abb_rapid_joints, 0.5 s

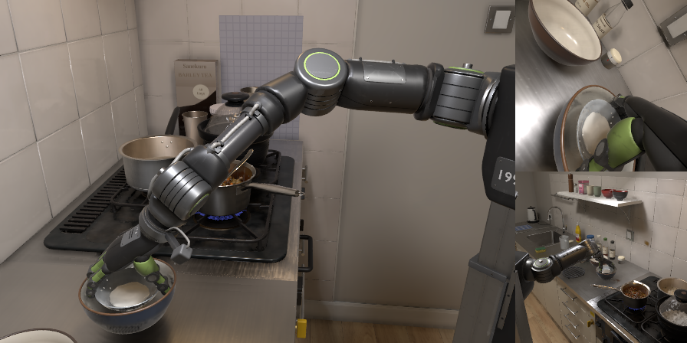R joints 104 43 42 61 -99 -50 60, 606 -381 55, -17 -12 -98, 80 -59 -7, 83, tips 18 -1 114, 25 117 99, 7 117 105, -11 117 100, -30 98 89. Torso joints 834. Camera 814 208 513, -58 -72 -38, -78 62 0
MoveAbsJ [104.2,43.3,41.8,61.2,-98.5,-50.5,60.1], vmax, fine, tool0;
g_MoveTo 83.5;
Set_thumb [17.8,-1.1,113.7];
Set_index [25.4,116.8,98.8];
Set_middle [6.6,117.4,104.7];
Set_ring [-10.6,117.2,100.0];
Set_little [-29.7,98.5,89.1];
Set_torso [834.4];

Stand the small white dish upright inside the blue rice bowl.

MoveAbsJ [103.1,42.9,41.6,60.5,-98.4,-49.5,60.5], vmax, fine, tool0;
Set_thumb [19.0,1.7,114.0];
Set_index [25.0,113.1,100.8];
Set_middle [6.6,116.9,104.9];
Set_ring [-11.3,119.8,98.4];
Set_little [-28.7,95.2,90.8];
